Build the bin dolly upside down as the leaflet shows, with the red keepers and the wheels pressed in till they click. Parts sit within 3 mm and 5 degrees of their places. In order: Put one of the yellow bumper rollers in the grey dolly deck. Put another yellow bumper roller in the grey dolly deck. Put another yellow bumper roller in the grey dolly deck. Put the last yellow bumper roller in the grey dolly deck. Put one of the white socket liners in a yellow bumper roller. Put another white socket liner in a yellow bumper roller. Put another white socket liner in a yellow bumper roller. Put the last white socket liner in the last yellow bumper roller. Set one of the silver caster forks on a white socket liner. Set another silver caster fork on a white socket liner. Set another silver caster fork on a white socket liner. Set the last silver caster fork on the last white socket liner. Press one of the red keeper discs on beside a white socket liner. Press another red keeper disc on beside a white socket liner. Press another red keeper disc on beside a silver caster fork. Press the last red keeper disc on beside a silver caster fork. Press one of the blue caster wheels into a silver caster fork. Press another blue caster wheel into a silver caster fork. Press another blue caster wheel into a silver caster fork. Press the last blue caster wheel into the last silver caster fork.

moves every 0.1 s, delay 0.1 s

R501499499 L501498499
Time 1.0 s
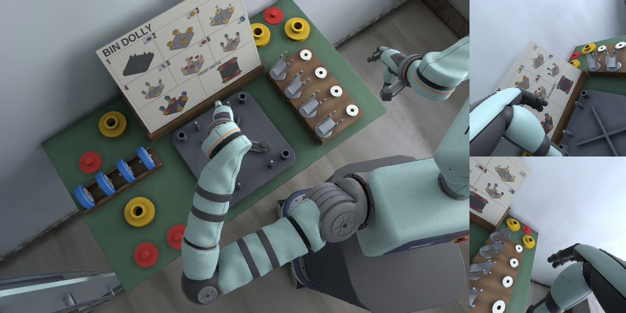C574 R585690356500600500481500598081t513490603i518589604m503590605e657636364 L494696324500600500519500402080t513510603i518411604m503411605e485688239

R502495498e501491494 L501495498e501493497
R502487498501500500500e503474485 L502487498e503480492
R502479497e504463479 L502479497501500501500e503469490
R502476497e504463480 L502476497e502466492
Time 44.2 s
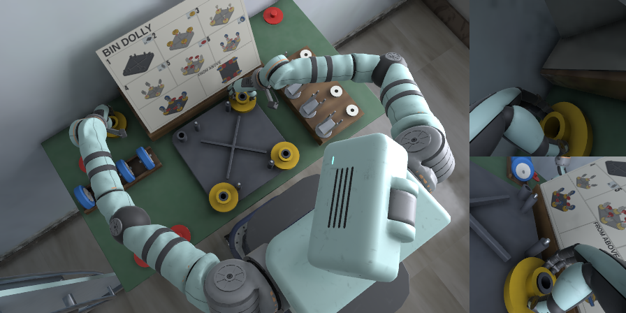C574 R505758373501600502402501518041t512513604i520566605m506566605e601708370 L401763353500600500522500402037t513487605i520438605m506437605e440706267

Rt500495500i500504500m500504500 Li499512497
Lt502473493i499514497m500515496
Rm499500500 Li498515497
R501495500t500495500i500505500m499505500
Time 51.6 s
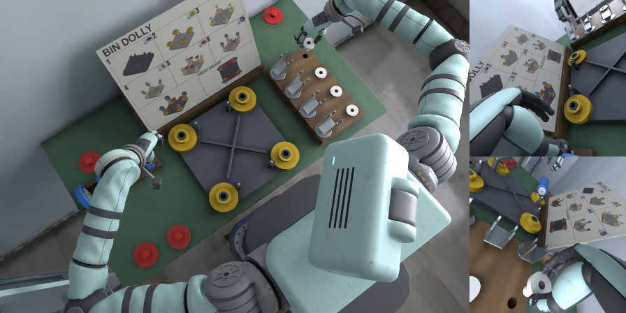C574 R554736410499600499402498481030t513516605i520558605m505558605e631690368 L445723315500600501475501403034t513484604i520437605m506438605e427690224

R469470476499507504500 L474498451499504500500t500502500i500499500m500498500e511479451
R465480472500508505500 L474500451499504500500i500499500e514475454
R463494471500509506500 L475499452500504500500
R463507470499508506500 L478499456500504500500
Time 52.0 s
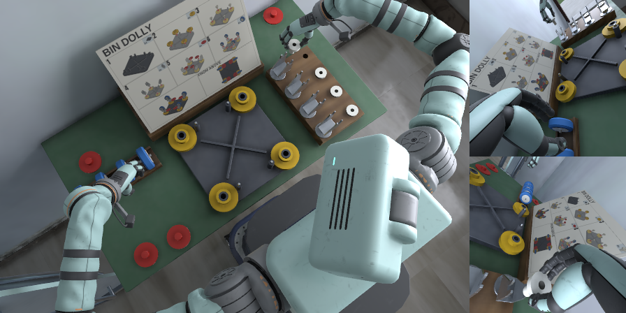C574 R540725399492600500401492492030t513516605i520558605m505558605e631685369 L434723294500600501470501405034t513484604i520437605m506437605e432679202

R464516472500508506500 L484499468499503500500
R465522473500508506500 L490500480499502500500
R466524473500508506500 L495499489
R466524473500508505500
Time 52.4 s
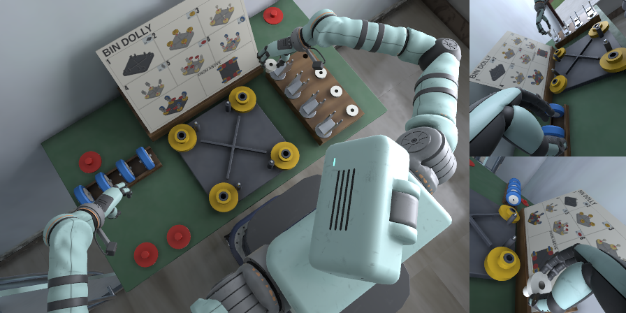C574 R523733387484599500401484504030t513516605i520558605m505558605e625692370 L428723283501600501466501406035t513485604i520436605m506437605e437671192

R467523473501507505500
R470521475501507505500
R478516481501506504500
R486510488501504503500
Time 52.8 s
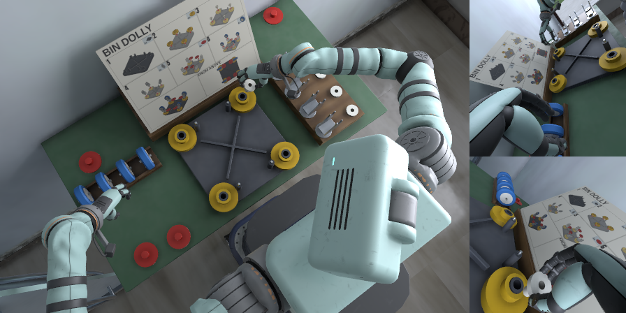C574 R509743375477597503404477515030t513516605i520558605m505558605e616704369 L428723282501600500466501406035t513485604i520436605m506437605e437671191

R494505494
hold
hold
hold
hold
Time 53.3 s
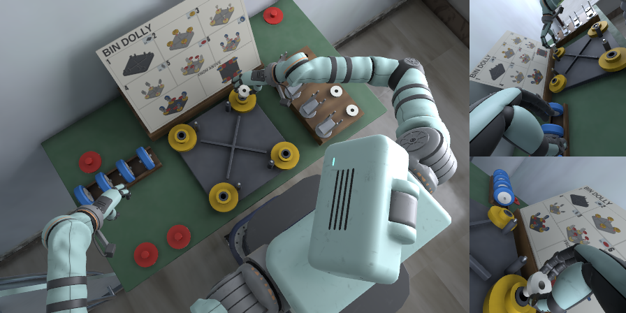C574 R506745373476597504405475517030t513516605i520558605m505558605e613710367 L428723282501600500466500406035t513485604i520436605m506437605e437671191

hold
R502499500
L502499499
R502499500
L502498500
hold
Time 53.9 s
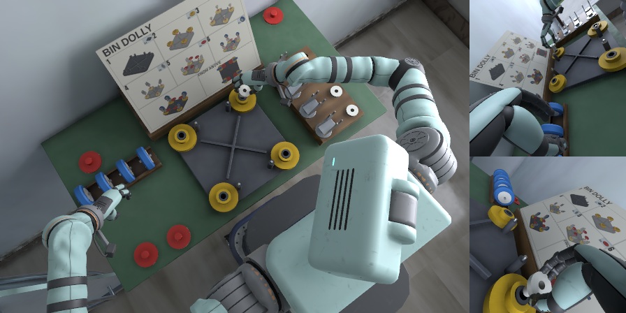C574 R506745374476597504405475517030t513516605i520558605m505558605e613710367 L428723282501600500466500406035t513485604i520436605m506437605e437671191

hold
R501501499
R502503499501500501500
R502502499
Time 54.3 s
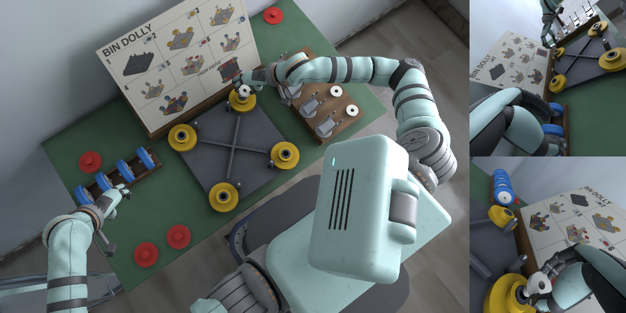C574 R506746374476597504405475517030t513516605i520558605m505558605e613710367 L428723282501600500466501406035t513485604i520436605m506437605e437671191

R502501499500500501500
R503501499
R505501499500500499500
R501500500499500494500
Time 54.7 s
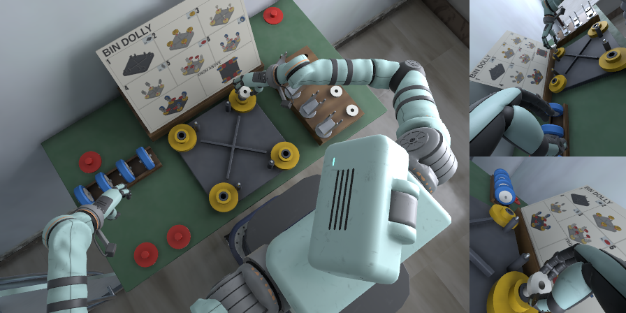C574 R507747373474597505405474517030t513516605i520558605m505558605e614711366 L428723282501600500466501406035t513485604i520436605m506437605e437671191

R495500501498500488500
R493500501497500484500
R493499501497500485500
R496498500498500491500t501523493m500488495
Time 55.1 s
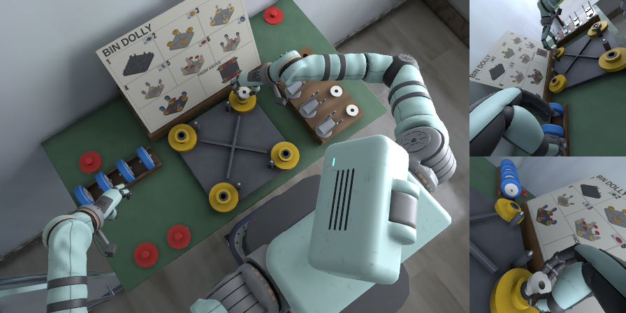C574 R506748374490599502402490517030t513516605i520559605m505559605e607707370 L428723282501600500466500406035t513485604i520436605m506437605e437671191

hold
hold
hold
R501505500t501526492
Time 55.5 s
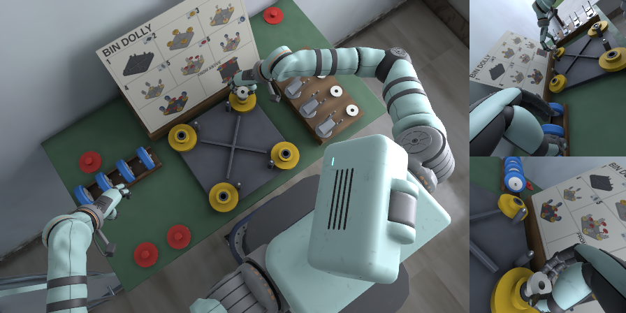C574 R505748374498600501402498517030t513516604i520558605m506558605e603705371 L428723282501600500466501406035t513485604i520436605m506437605e437671191

R501512500t502527492i499487496m499487495
R501513500499500500500t502528492
R501510500t502521495i499490497m499490496
R501505499t500507499i499497499m500497499
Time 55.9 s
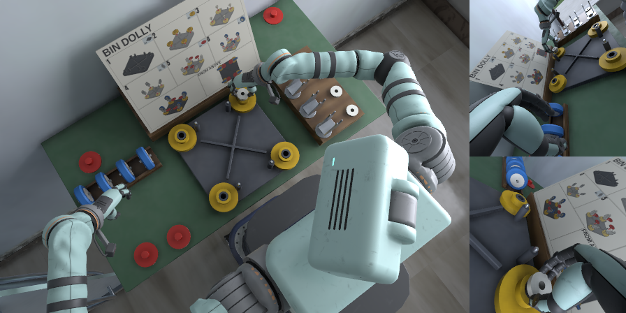C574 R505752374498600500402498517029t512516604i521558605m505558605e602707370 L428723282501600500466501406035t513485604i520436605m506437605e437671191

Rt500499500i499501500m501501500
Rt500499500i499502500m501501500
Rt500499500i500502500m500502500
Rt500498500i500502500m500502500
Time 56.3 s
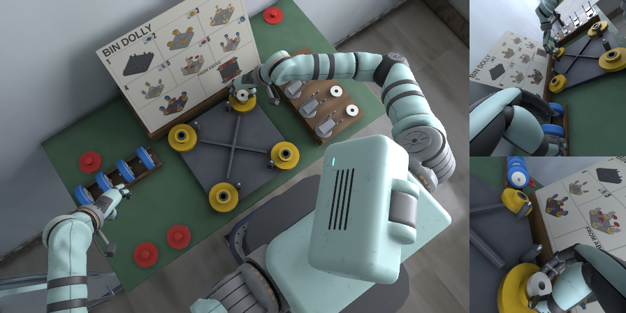C574 R505754373498600500402498517033t512514605i520559605m506560605e602708370 L428723282501600500466501406035t513485604i520436605m506437605e437671191

Rt500495500i500506500m500506500
Rt501496500i500507500m500506500
Rt501499500i500505500
hold
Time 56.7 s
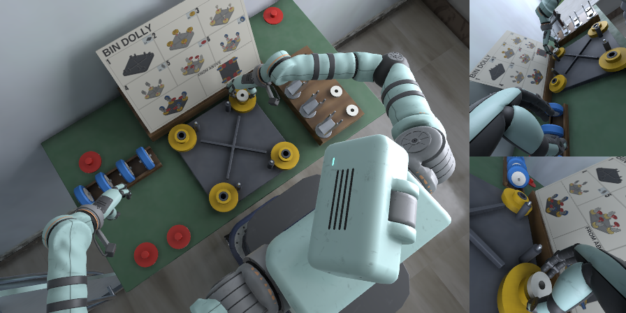C574 R505754374498600500402498517042t512510605i520565605m506565605e602708370 L428723282501600500466501406035t513485604i520436605m506437605e437671191

R502497500t500499500i500503500m500503500
R503491501t500495500i500506500m500506500
R506484502
R516473504
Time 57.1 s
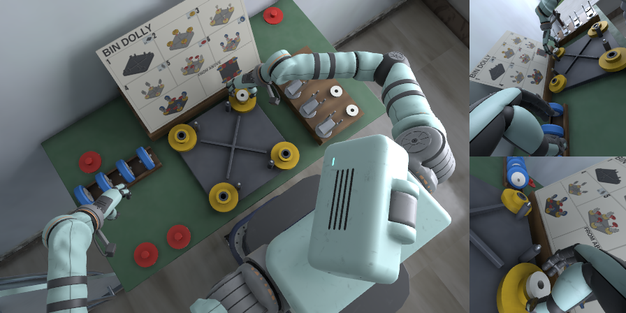C574 R505752374498600500402498517047t512509605i520569605m506569605e603707370 L428723282501600500466501406035t513485604i520436605m506437605e437671191

R528464508
R536462511
R541465513
R546472515
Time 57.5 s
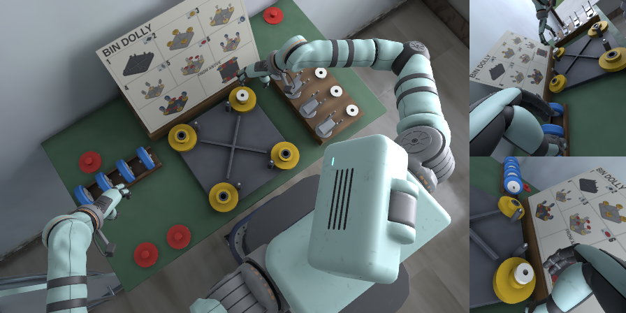C574 R515739377498600500402498517054t512506605i520573605m506573605e613697373 L428723282501600500466501406035t513485604i520436605m506437605e437671191

R550480516500500499500
R552489517
R553496517499500499500
R553500517
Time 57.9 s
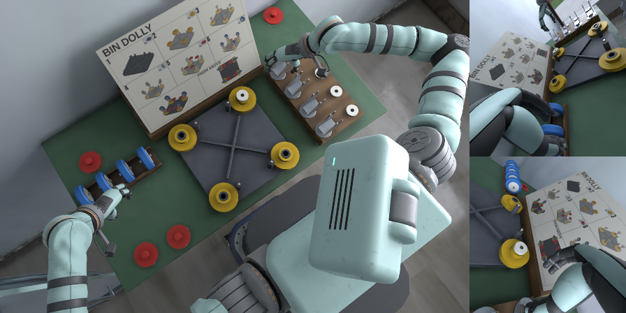C574 R536730385498600500402498517054t512506605i520573605m506573605e632685369 L428723282501600500466501406035t513485604i520436605m506437605e437671191

R552504517500500499500
R549513516
R544523514500500499500
R533533510
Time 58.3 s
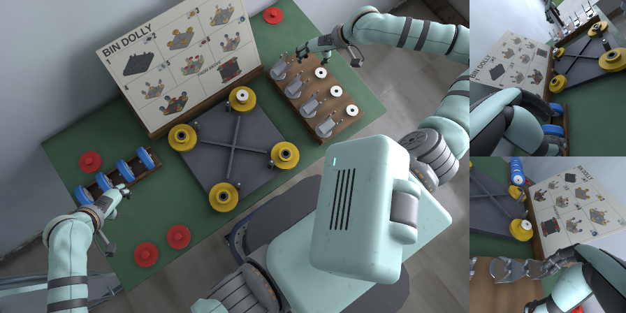C574 R559733392499600500402499517054t512506605i520573605m506573605e647676359 L428723282501600500466501406035t513485604i520436605m506437605e437671191

R522537506
R511529503500500499500
R503519500
R500508499
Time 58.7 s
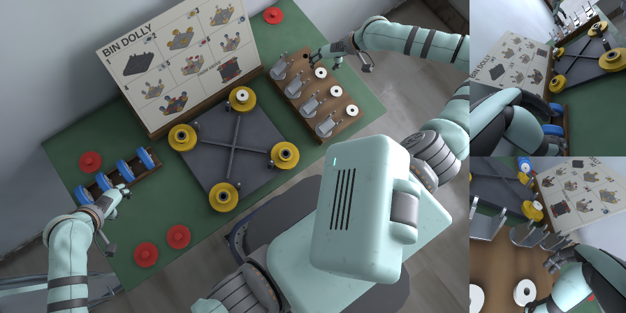C574 R569748396500600499402500517054t512506605i520573605m506573605e650680357 L428723282501600500466500406035t513485604i520436605m506437605e437671192

hold
hold
R501499499
hold
R500503499
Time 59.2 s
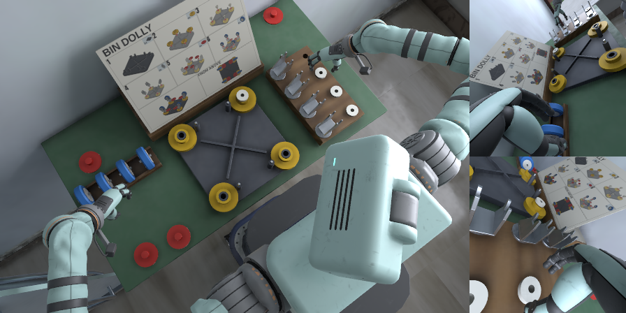C574 R569750396500600500402500517054t512506605i520573605m506573605e650682357 L428723282501600500466500406035t513485604i520436605m506437605e437671192

R500512499
R500516500t500506500i500494500m500494500
R500513500t500512500i500489500m500489500
R501508499t500512500i500488500m500488500
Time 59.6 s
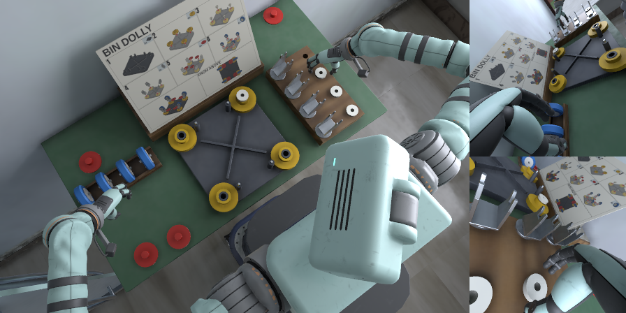C574 R569755396500600499402500517052t512507605i520572605m506572605e649685357 L428723282501600500466500406035t513485604i520436605m506437605e437671192

Rt500511500i500489500m500489500
Rt501503500i500499500m500498500
Rt501510498i499497499m499496498
Rt502519495i499493498m499492497
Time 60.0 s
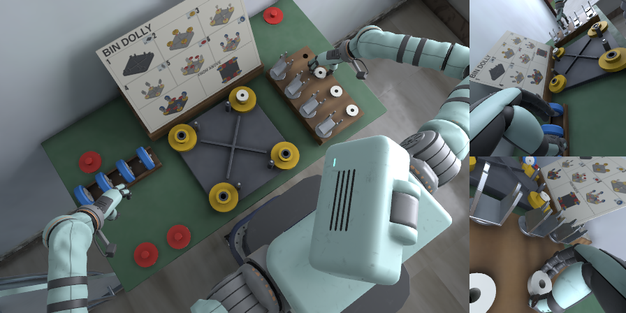C574 R569757396500600500402500517033t512516605i520560606m506562606e649687357 L428723282501600500466501406035t513485604i520436605m506437605e437671192

Rt502521494i499491498
R500497499t502523494i499487497m500488497
R500491499
R500478500t502518495i499489497m500490497
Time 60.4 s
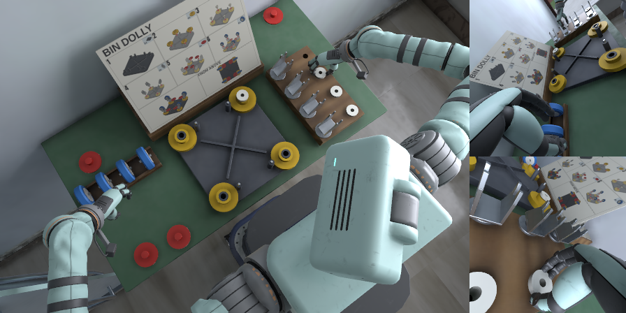C574 R569757396500600499402500517030t512518604i520560605m505560605e649686357 L428723282501600500466500406035t513485604i520436605m506437605e437671192

R500465499t502515496i499492498m500493498
R499457496500498501500
R497453491500495501500t502517496i498491498m500492498
R493454483500489502500t502520495i498490498m500491497
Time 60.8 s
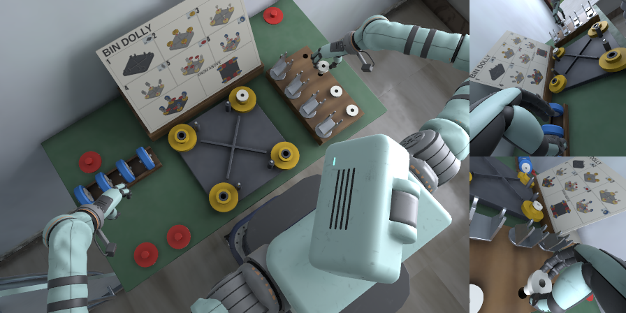C574 R569744395499600500401500516030t512517604i521560605m505560605e650678356 L428723282501600500466500406035t513485604i520436605m506437605e437671191

R488458473500482503500t502522494i498489498m500490497
R485468465500477504500t502523493i498488497
R483479461499473504500
R482490459498472504500t502522494
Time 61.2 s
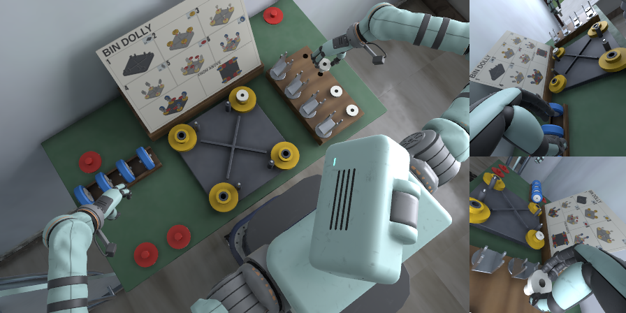C574 R564726384496600500400496492029t513518604i520560605m505560605e651669355 L428723282501600500466500406035t513485604i520436605m506437605e437671192

R482499458498472505500
R482508458497472505500
R482515459497472504500
R481518459497472504500
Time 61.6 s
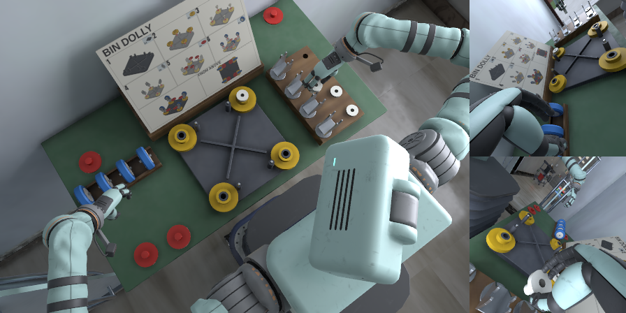C574 R556726366491599495413489452029t513518604i520560605m505560605e647679359 L428723282501600500466500406035t513485604i520436605m506437605e437671192

R481519459497472504500
R482520459497472503500
R482521458496473502500
R482520460496474502500
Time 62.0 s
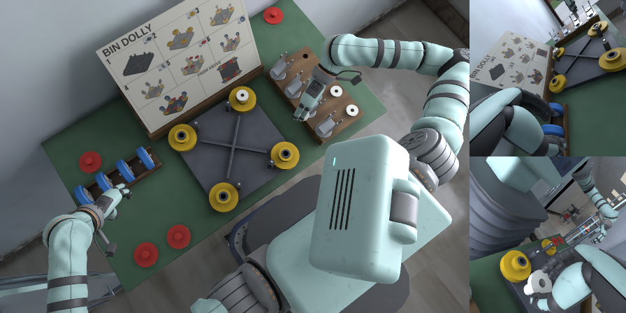C574 R547735348490598486442483420029t513518604i520560605m505560605e635695365 L428723282500600500466500406035t513485604i520436605m506437605e437671192

R483519462496474502500
R486515468497478502500
R491510478498486501500t501522494i499488497
R496505488499493500500
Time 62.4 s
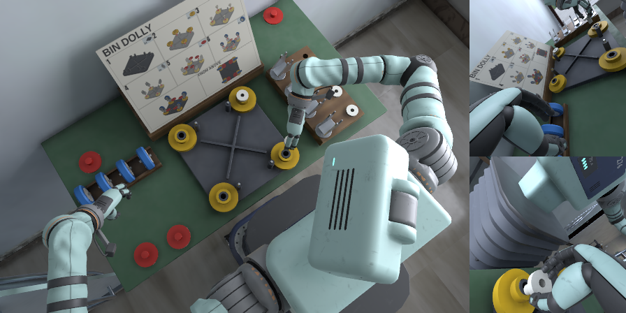C574 R540744331494597477476476406029t513518604i520560605m505560605e617707367 L428723282501600500466500406035t513485604i520436605m506437605e437671192

R499501495499497500500t500519495i499490497m500491497
Rt500515497i499492498m500493498 L502498499
hold
hold
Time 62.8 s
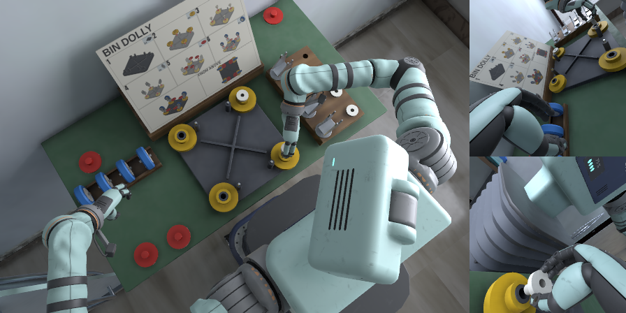C574 R538745328496597475483475405030t511517604i520560605m506560605e613709368 L428723282501600500466501406035t513485604i520436605m506437605e437671191

R502501500500501501500t502516496
R503504501500501502500
R503504501
R502502500
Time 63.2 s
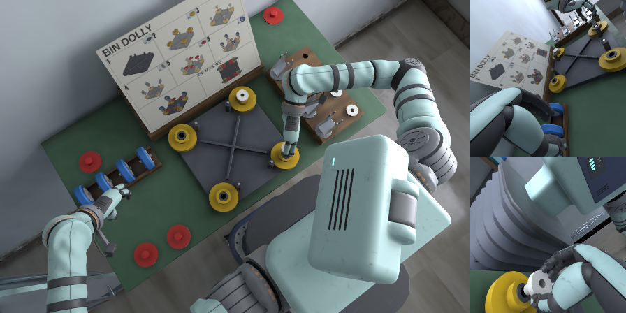C574 R538746328494597475483475405030t511517604i520560605m505560605e614710367 L428723282501600500466501406035t513485604i520436605m506437605e437671191

R501501502
R501501504501500500500
R501500500506500499500
R500499494513500498500
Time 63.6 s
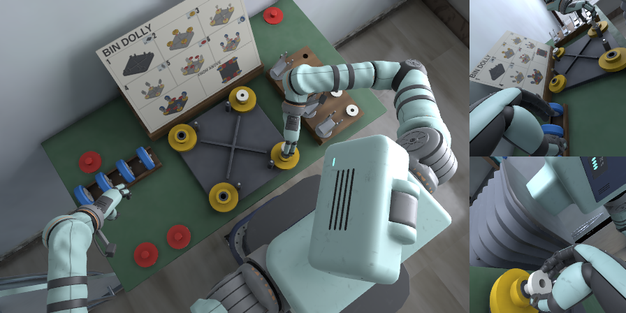C574 R539748329494597476483475405030t512517604i520560605m506560605e615710367 L428723282501600500466501406035t513485604i520436605m506437605e437671191

R500500492516500497500t502518496i498490498m500491497
R500499492515500498500t502520495i498489498m500490497
R500498495509500499500t502516496i499491498m500492497
hold
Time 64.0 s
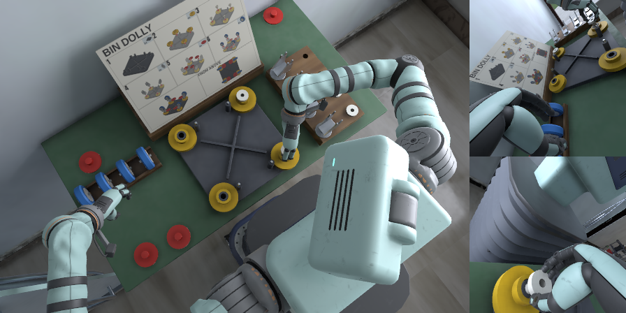C574 R538748327498600496482496402030t512518604i520560605m506560605e611708369 L428723282501600500466501406035t513485604i520436605m506437605e437671191

hold
hold
R501506499t501518496i498491498
R501513499500500501500t502519496m499492498
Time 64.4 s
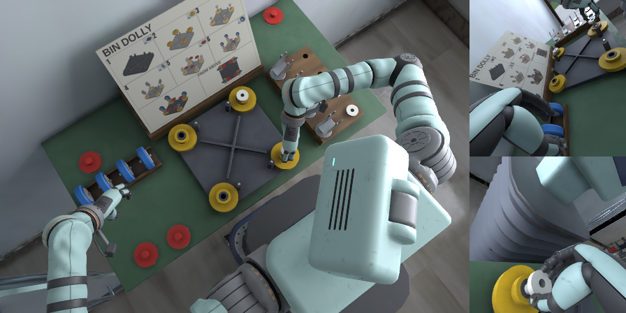C574 R538748327498600499482498402030t512517604i521559605m506559605e610707369 L428723282501600500466501406035t513485604i520436605m506437605e437671191

R501513499
R501510500t501514497i499493498m500494498
Rt500505499i500497499m501498499
R501501499t500499500i501500500m501500500
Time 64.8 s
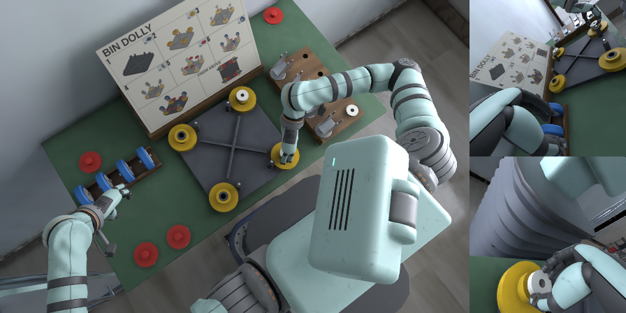C574 R538754327497600499482498402030t512517604i520560605m505559605e611711367 L428723282501600500466501406035t513485604i520436605m506437605e437671191

Rt500499500i500501500m500501500
Rt500498500i500502500m500502500
Rt500498500i500503500m500503500
Rt500495500i500506500m500506500
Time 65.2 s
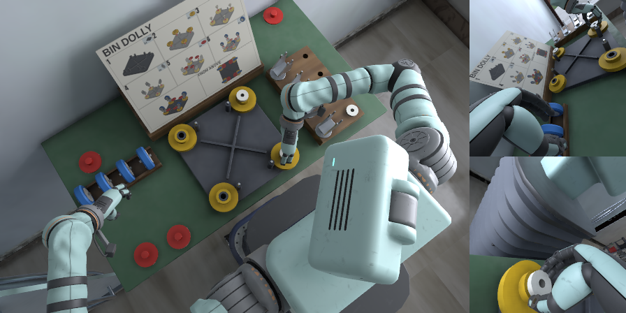C574 R538754327497600499482498402034t512515605i520561605m506561605e611711367 L428723282501600500466501406035t513485604i520436605m506437605e437671191

Rt500497500
hold
hold
R502497500t501498500i500502500m500502500
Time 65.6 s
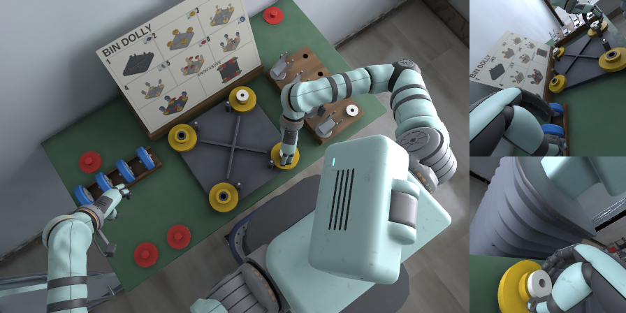C574 R538754327497600499482498402043t512511604i520567605m506567605e611711367 L428723282501600500466501406035t513485604i520436605m506437605e437671191

R503492501t501494500i500506500m500506500
R505485503
R514474508
R523465514t500499500
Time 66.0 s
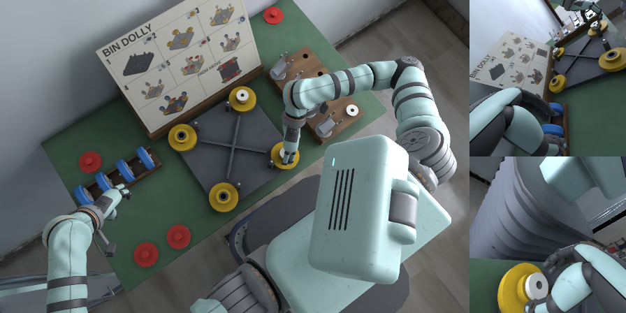C574 R540749328497600499482498402053t513507605i521572605m506572605e612709368 L428723282501600500466501406035t513485604i520436605m506437605e437671191

R530464519
R535466522
R539472524500500499500
R542479526
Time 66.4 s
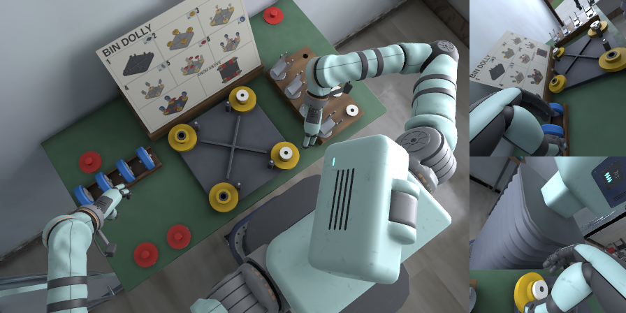C574 R553735337497600499482499402054t513506605i521573605m506573605e625694370 L428723282501600500466501406035t513485604i520436605m506437605e437671191

R544487528500500498500
R546495529
R546501529
R545505529500499499500
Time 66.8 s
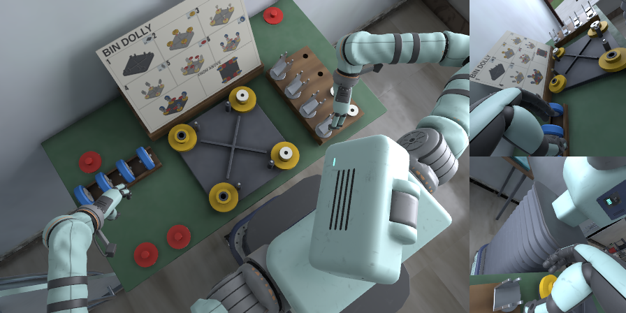C574 R572730349498600499482499402054t513506605i521573605m506573605e643678363 L428723282501600500466501406035t513485604i520436605m506437605e437671191

R543514527501499498500
R538525524
R529533517
R519536510
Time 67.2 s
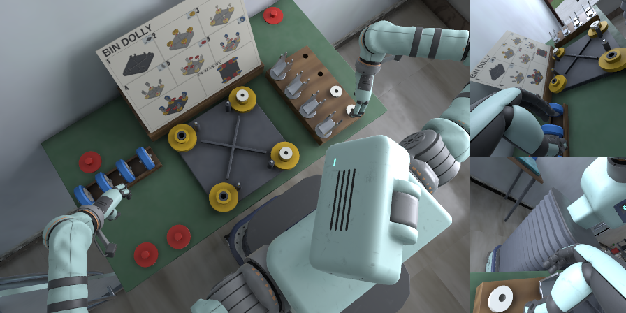C574 R589739361499600500482499402054t513506605i521573605m506573605e651670355 L428723282501600500466501406035t513485604i520436605m506437605e437671191

R509529505
R503518501
R501508499
hold
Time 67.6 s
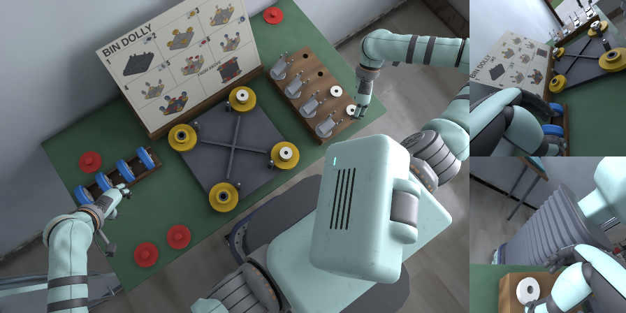C574 R592750363500600499483499402054t513506605i521573605m506573605e652677355 L428723282501600500466500406035t513485604i520436605m506437605e437671191

hold
hold
hold
R501508500
R500516500500500499500t500503500i499496500m500497500
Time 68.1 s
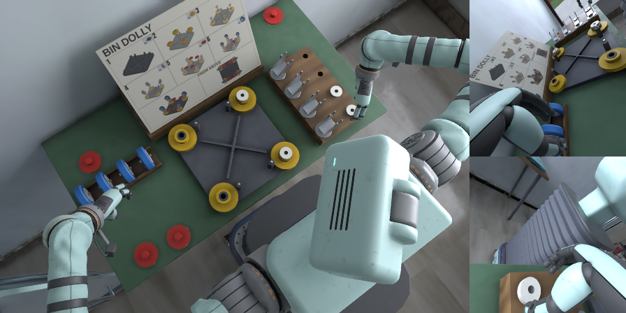C574 R592751363500600500483500402054t513506605i521573605m506573605e652677355 L428723282501600500466500406035t513485604i520436605m506437605e437671191

R500515499t500509500i499491500m500492500
R500511499500500500500t500512500i500487500m500488500
R501506499t500511500i500488500m500488500
Rt500504500i500499500m500495500
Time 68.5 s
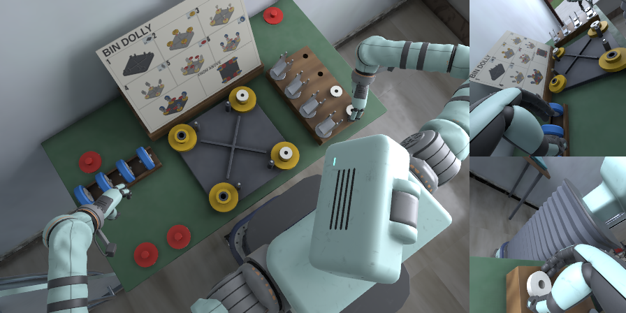C574 R592757363500600500482500402037t513514605i520563605m506564605e651683356 L428723282501600500466500406035t513485604i520436605m506437605e437671191

R501500499t500509498i499498499m500497499
Rt501518496i499494499m499495498
Rt502523494i499490498m499492497
R501499499m499491497
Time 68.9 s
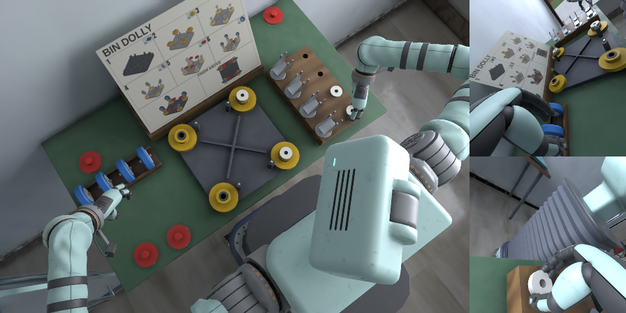C574 R592757363501600500483500402031t513517604i520561605m505561605e651683356 L428723282501600500466500406035t513485604i520436605m506437605e437671191

R500493499t502522494i499488497m500488496
R500484499
R500471499t501515497i499491499m500492498
R499460498
